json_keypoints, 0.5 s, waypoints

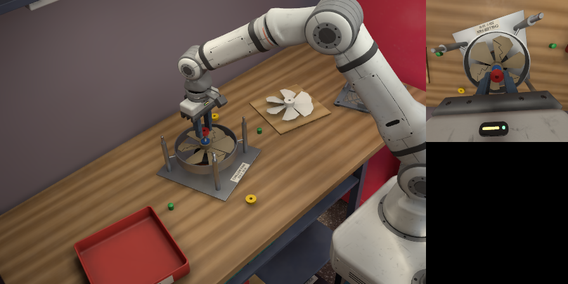R 599 218 133, 1 0 -100, -13 99 0, 29. Camera -188 773 941, 60 -44 -66, -66 -75 -9
{"arm": {"points": [598.6, 217.9, 253.3, 602.5, 194.0, 133.3, 596.0, 242.3, 133.3]}}

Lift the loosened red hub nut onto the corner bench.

{"arm": {"points": [620.1, 153.0, 306.2, 607.0, 138.9, 186.2, 633.9, 167.0, 186.2]}}
